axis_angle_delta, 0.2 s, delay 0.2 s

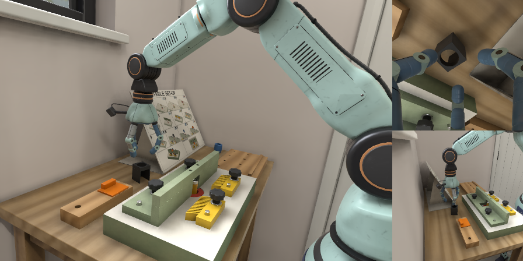R 534 -132 67, 0 0 -100, -1 -100 0, 56, tips 0 -36 147, 31 18 147, -31 18 146. Base. Camera 167 481 312, 29 -93 -23, -94 -32 10

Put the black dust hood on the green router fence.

position: 0.4 0.1 -0.8; rotation: 0.03 -0.97 -0.24 0.6; gripper: 5.6; thumb: 0.0 0.0 0.0; index: 0.1 0.0 0.0; middle: -0.1 0.1 0.0
